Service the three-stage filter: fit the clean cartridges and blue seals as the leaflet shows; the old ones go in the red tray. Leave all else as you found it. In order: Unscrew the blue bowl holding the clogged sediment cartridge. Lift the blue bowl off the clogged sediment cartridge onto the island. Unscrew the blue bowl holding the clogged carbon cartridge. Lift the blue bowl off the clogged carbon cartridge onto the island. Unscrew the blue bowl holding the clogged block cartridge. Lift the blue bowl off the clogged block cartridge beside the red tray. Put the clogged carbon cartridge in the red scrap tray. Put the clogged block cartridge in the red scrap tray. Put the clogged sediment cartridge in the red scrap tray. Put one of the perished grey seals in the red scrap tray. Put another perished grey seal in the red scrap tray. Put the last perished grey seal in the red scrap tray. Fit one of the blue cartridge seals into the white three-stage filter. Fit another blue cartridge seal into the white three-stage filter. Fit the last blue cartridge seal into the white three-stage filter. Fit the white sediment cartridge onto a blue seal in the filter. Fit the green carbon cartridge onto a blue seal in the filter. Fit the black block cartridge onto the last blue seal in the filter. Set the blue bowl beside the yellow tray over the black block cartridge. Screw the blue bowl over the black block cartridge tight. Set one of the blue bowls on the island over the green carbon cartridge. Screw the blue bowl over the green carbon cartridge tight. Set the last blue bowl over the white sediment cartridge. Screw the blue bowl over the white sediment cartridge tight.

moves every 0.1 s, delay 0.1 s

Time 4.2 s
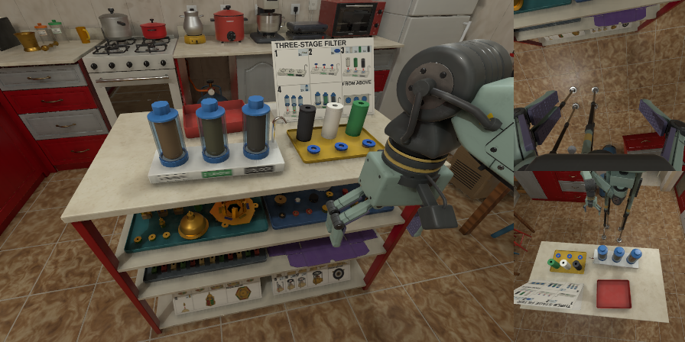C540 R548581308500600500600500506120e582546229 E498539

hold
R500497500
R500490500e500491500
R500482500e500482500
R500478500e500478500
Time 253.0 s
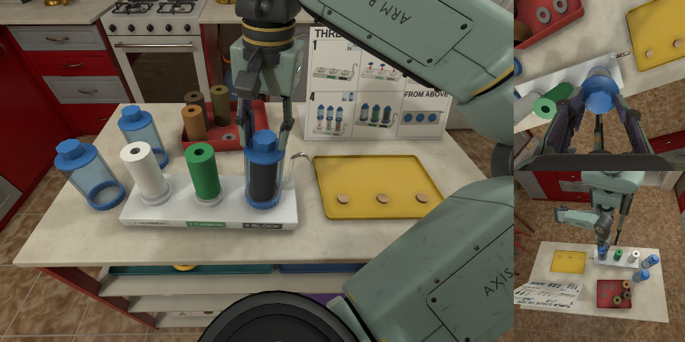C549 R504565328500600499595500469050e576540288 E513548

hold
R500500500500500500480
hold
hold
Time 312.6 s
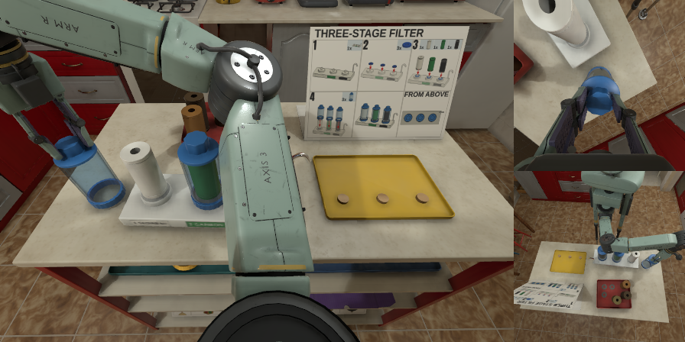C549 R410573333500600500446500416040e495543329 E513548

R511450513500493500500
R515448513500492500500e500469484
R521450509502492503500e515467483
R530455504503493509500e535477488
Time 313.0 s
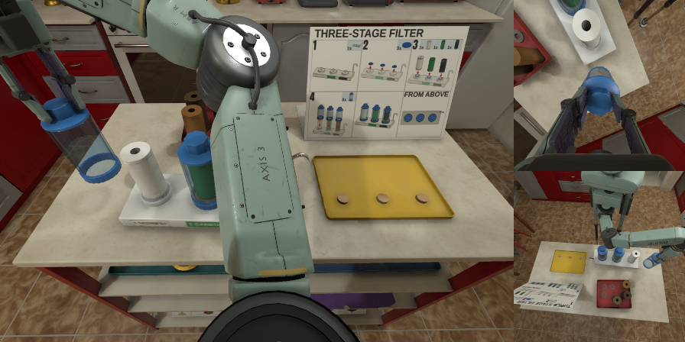C549 R414553338500600499454499411040e494534324 E513548

R538460499504492512500
R542463496504492513500
R543467490503490511500
R544473486503487508500
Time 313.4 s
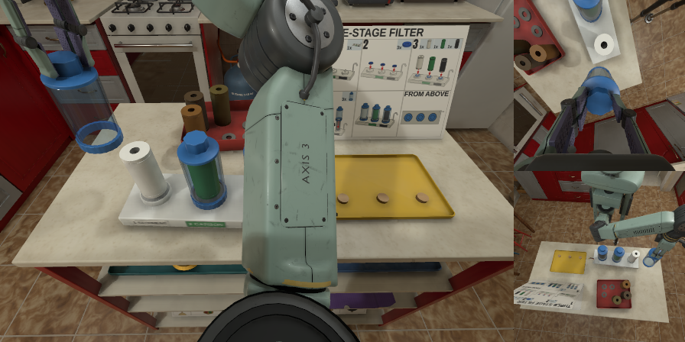C549 R427537339486599503464498407040e512527321 E513548

R543482482504484504500
R539494479503484500500
R532501480502486499500e528507496
R522505485501490499500e521506496
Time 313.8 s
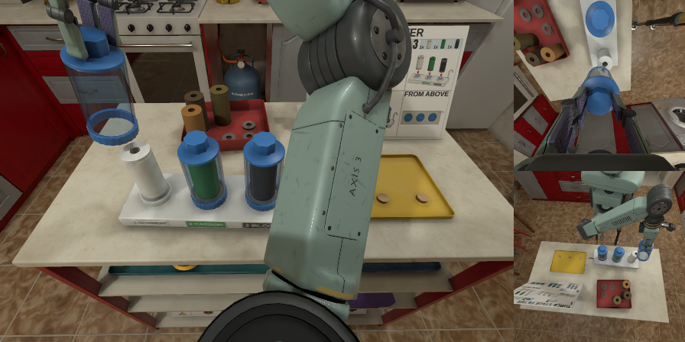C549 R448527331475597505487502401040e529529319 E513548

R513505491501493499500e512504497
R505503496
hold
hold
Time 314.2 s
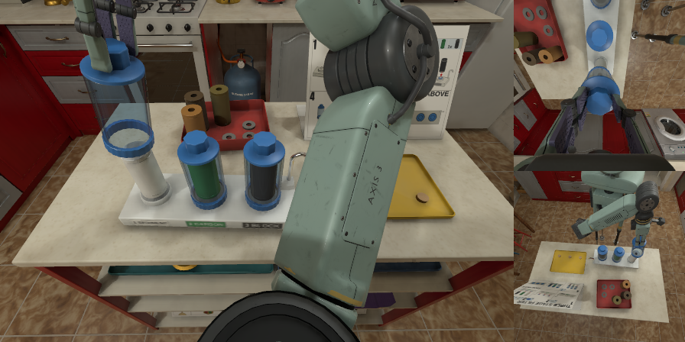C549 R454529327475597504498504400040e535531318 E513548

R495508501499500497500
R490516502499500494500
R485524503499499491500
R483528503499499489500
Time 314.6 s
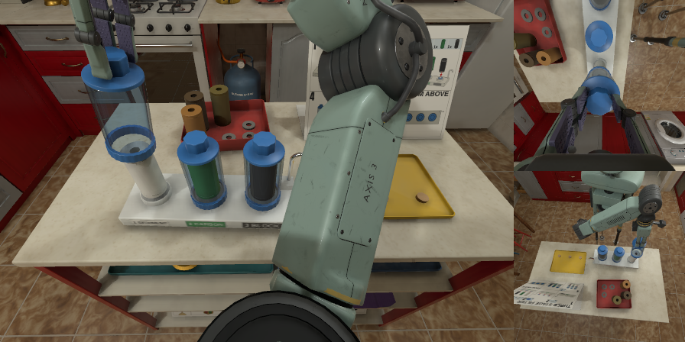C549 R452532327480598503498503400040e533531318 E513548

R482531502498500488500e480495504
R483532502498500489500e481496504
R489532502499500493500
R495532501500500497500
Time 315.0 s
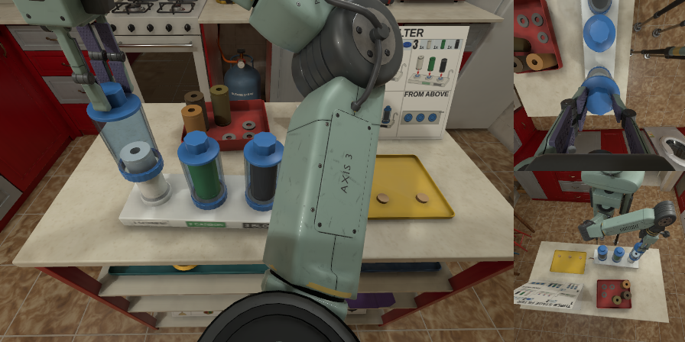C549 R446544328495600501498501400040e524529320 E513548

R499531500
R500526500
R500520500
R500514500
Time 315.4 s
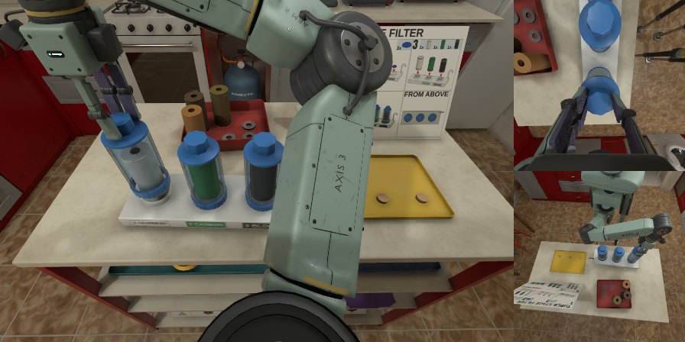C549 R443559328500600501499501400040e526535323 E513548

R500510500
R500509500
hold
R500501500
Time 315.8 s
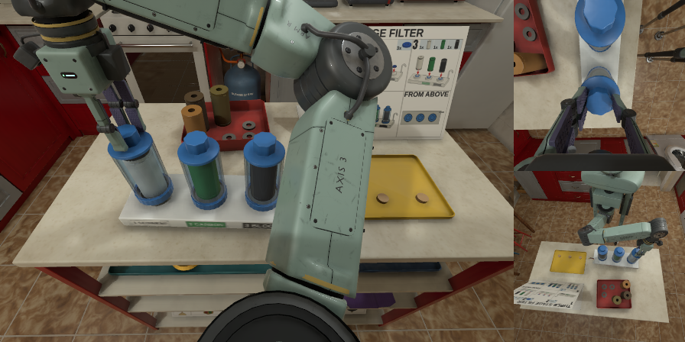C549 R443564328500600500499500400040e527537324 E513548

hold
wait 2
R499500500500502500500
R499500500500514500500
R499500500500528500500
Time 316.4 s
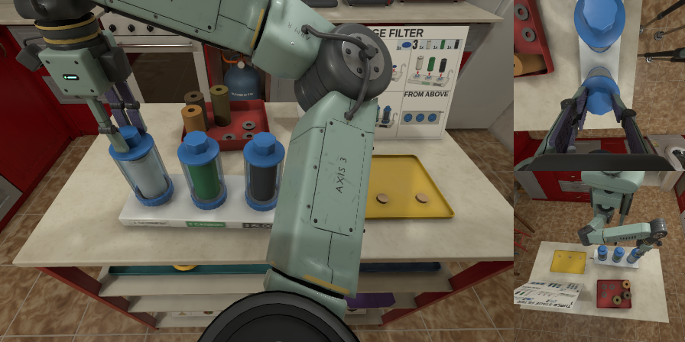C549 R444565329500600500498500400040e527537324 E513548

R499500500500541500500
R499501500500549500500e503490493
R499501500500552500500e501496497
R499501500500552500500e501499499
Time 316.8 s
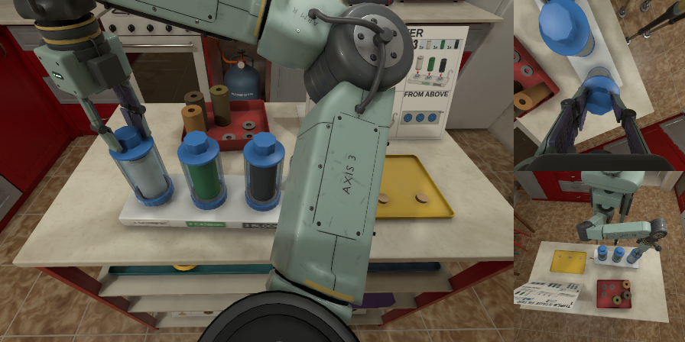C549 R444565329500600500445500416040e529532321 E513548

R499501500500553501500e500503502
R499501500500553501500e500500500
R499501500500553501500e501499499
R499501500500553501500e500503502
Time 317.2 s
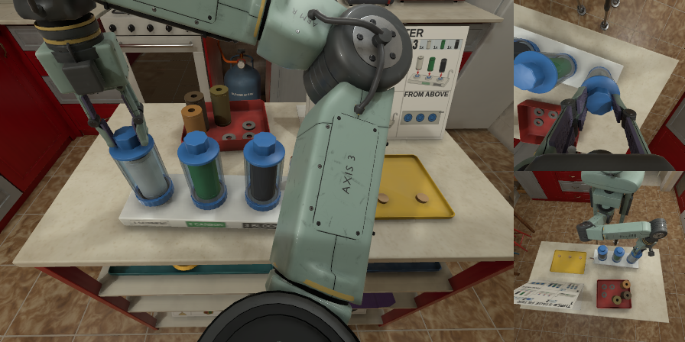C549 R443565328500600500402500479040e529531320 E513548

R499501500500552501500e501501500
R499501500500553501500e501499499
R499501500500552501500e500503502
R500501500500552501500e502498498
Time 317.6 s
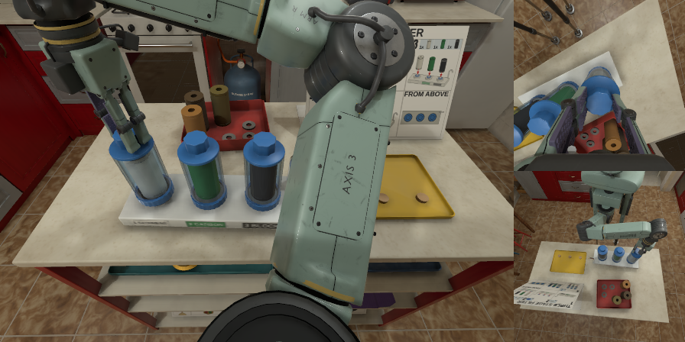C549 R443565329500600500415500553040e529531320 E513548

R500501500500544501500
R499501500500536500500
R499500500500520500500
R500500500500508500500
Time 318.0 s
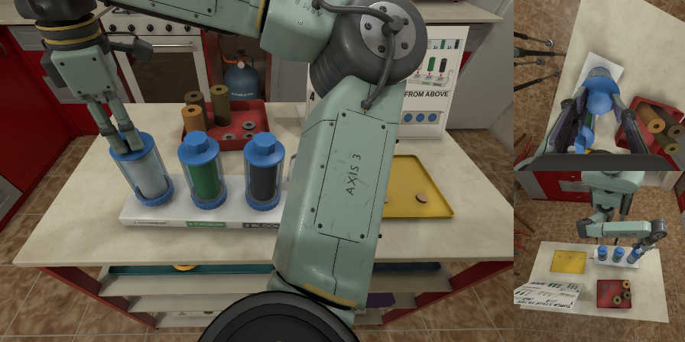C549 R443565329500600500466500594040e530527317 E513548

hold
hold
R499501500500499500510
hold
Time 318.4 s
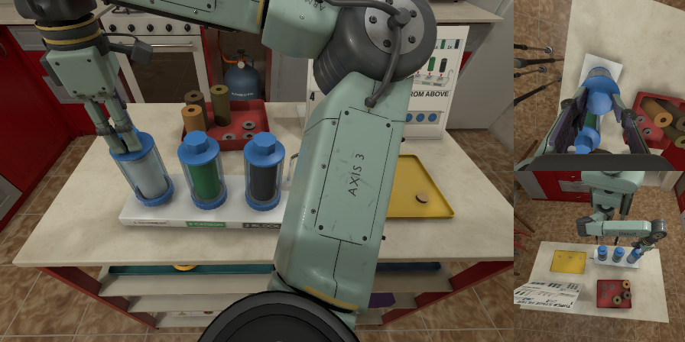C549 R444565329500600500473500596040e530526316 E513548

hold
hold
hold
R501500500
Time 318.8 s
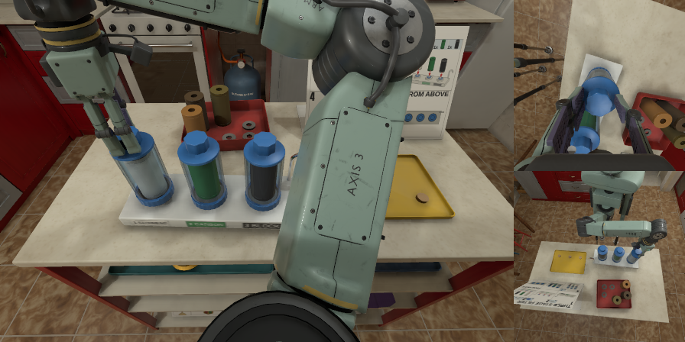C549 R443565329500600500472500596050e530526317 E513548

R501500500500497500500
R501500500500479500500e499513509
R500500500500459500500
R500500500500449500500
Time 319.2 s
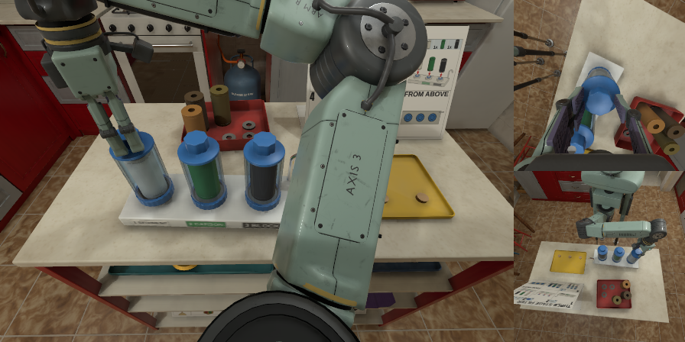C549 R444565329500600500453500588050e530528318 E513548

R500500500500446500500e492525517
R500500500500447500500
R500501500500448500500e495512508
R500500500501448500500e498504503
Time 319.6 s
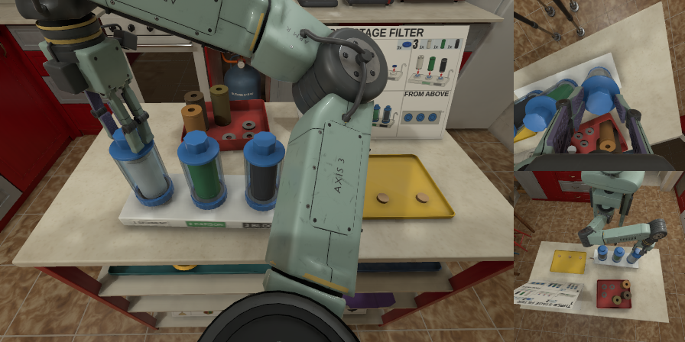C549 R444565329500600500404500529050e527539325 E513548

R500500500501447500500e499501501
R500500500500447500500e500500500
R500500500500448500500e499501501
R500500500500446500500e500499499
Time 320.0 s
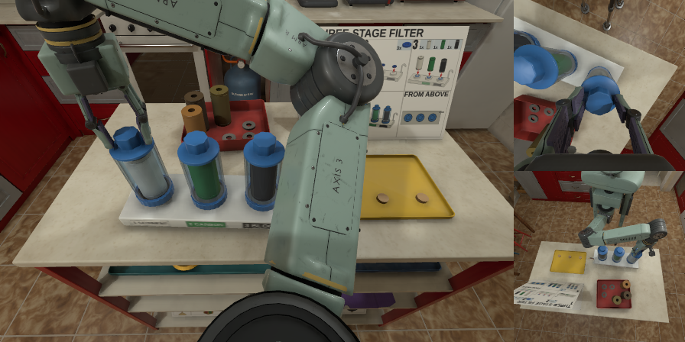C549 R444565329500600500412500453050e526540326 E513548

R500500500500446500500e499500500
R500500500500447500500e500500500
R500500500500448500500e501496498
R500500500500447500500e501499499
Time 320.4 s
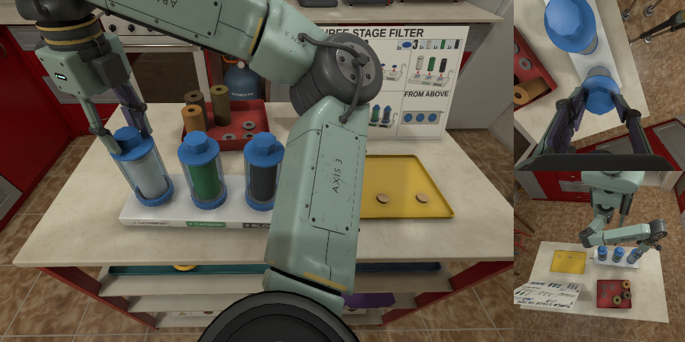C549 R443565329500600500472500404050e526540326 E513548

R500500500500447500500e500502501
R500500500500447500500e500500500
R500500500500447500500e499501501
R500500500500448500500e500500500
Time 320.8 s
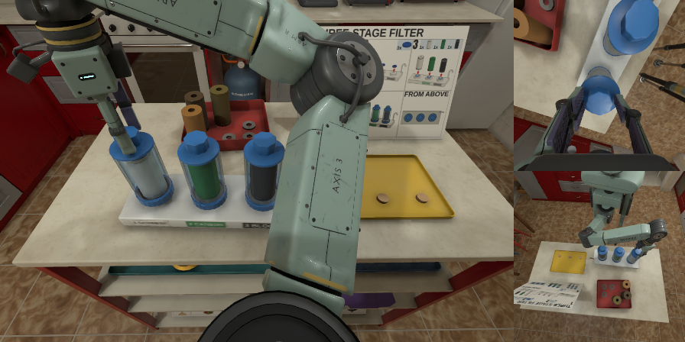C549 R444565329500600500548500412050e526540326 E513548

R500500500500447500500e500502501
R500500500500446500500e500500500
R500500500500446500500e502496498
R500500500500447500500e501498499
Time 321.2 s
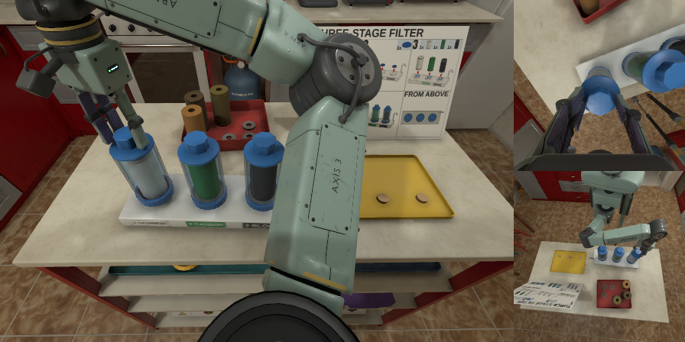C549 R443565329500600500593500463050e526540326 E513548

R500500500500447500500e500500500
R500500500500448500500e500500500
R500500500500448500500e499502501
R500500500500447500500e500500500
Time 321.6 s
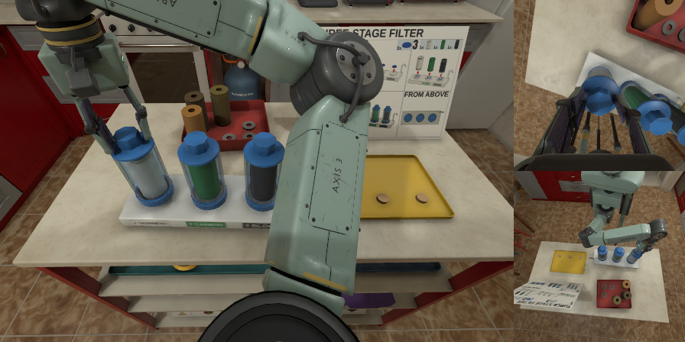C549 R444565329500600500587500549050e526540326 E513548

R500500500500451500500e499504502
R500500500501469500500
R500501500500488500500
R500500500500498500500
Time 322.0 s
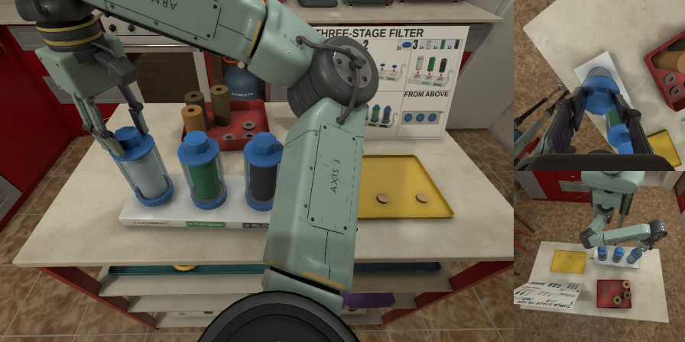C549 R444565329500600500547500588050e526541327 E513548

hold
R500500500500500500480
hold
hold
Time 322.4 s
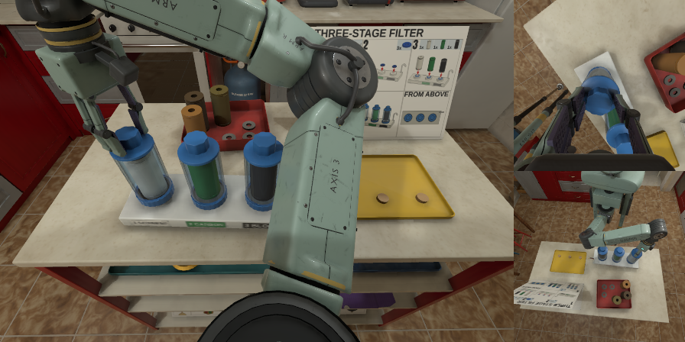C549 R444565329500600500547500588046e526542327 E513548

hold
hold
hold
hold
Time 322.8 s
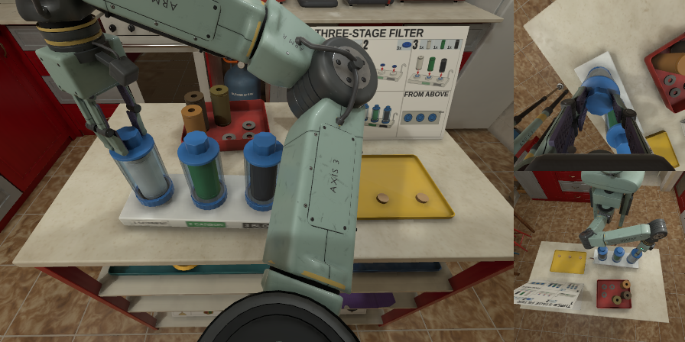C549 R444565329500600500547500588041e525542327 E513548

hold
R500500500500503500500
R500500500500514500500
R500500500500528500500
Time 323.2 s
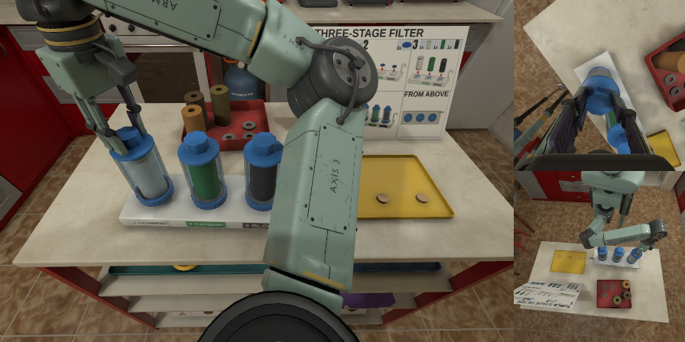C549 R444565329500600500550500586040e526542327 E513548

R500500500500542500500
R500500500500551500500e509475484
R500500500500555500500e506481487
R500500500500557500500e503487491
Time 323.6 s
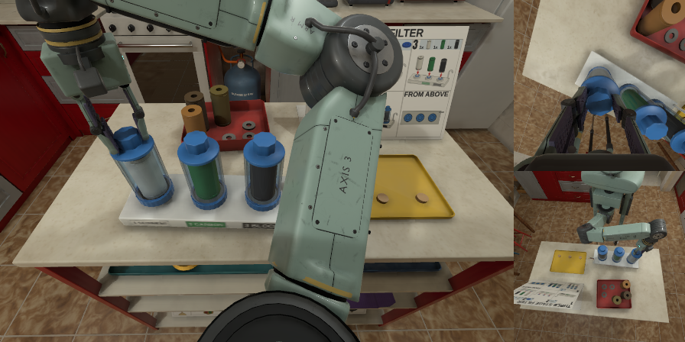C549 R444565329500600500592500539040e528534322 E513548

R500500500500556500500e501496497
R500500500500556500500e500501501
R499500500500557500500e499501501
R499500500500556500500e500500500
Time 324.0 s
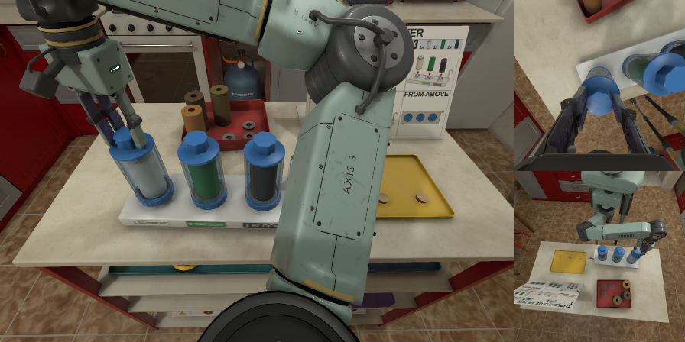C549 R444565329500600500590500457040e529532320 E513548

R500500500500555500500e499503502
R500500500500555500500e500499500
R500500500500555500500e500497498
R500500500500557500500e500500500
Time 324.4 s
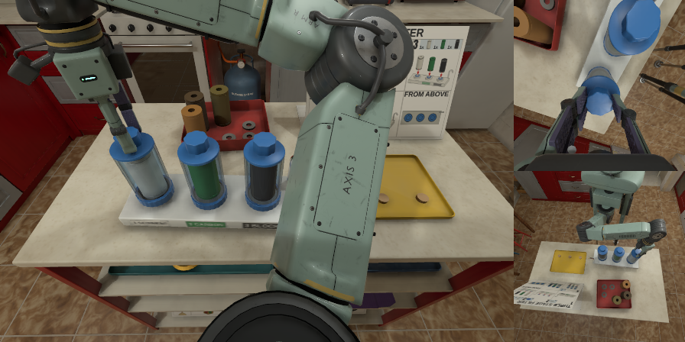C549 R444565328500600500531500405040e529532321 E513548

R500500500500556500500e499503502
R500500500500556500500e500498499
R500500500500557500500e500498499
R500500500500555500500e500501501
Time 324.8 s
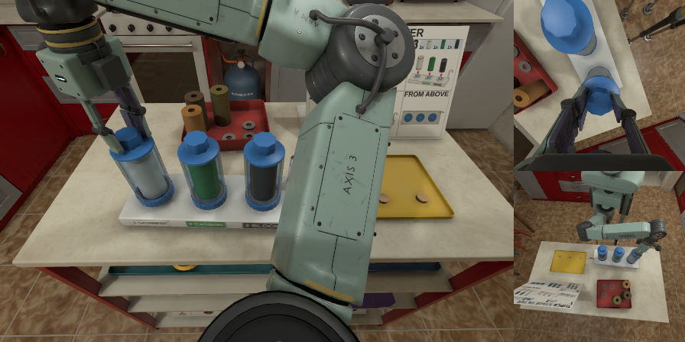C549 R444566328500600500450500413040e529532320 E513548

R500500500500556500500e500501500
R500500500500556500500e500500500
R500500500500557500500e500503502
R500500500500555500500e501499499
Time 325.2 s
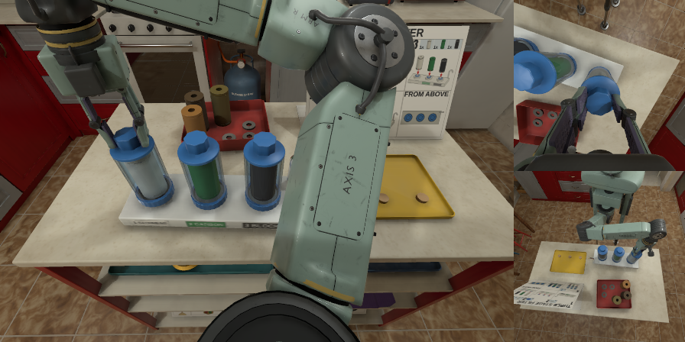C549 R444566329500600500402500478040e529532320 E513548

R500500500500556500500e501497498
R500500500500556500500e500500500
R500500500500556500500e500504502
R500500500500555500500e501499499
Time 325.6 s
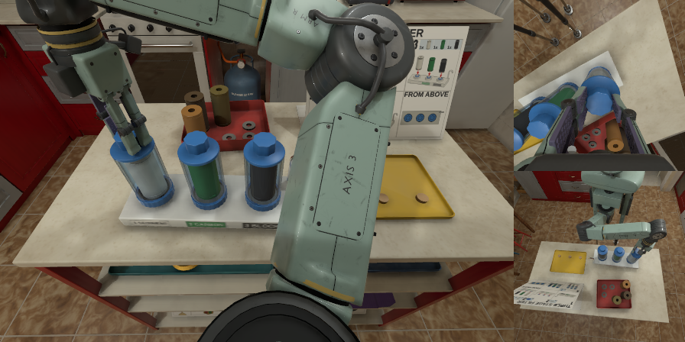C549 R444566329500600500418500557040e529531320 E513548

R500500500500547500500
R500500500500537500500
R500500500500521500500e502492494
hold
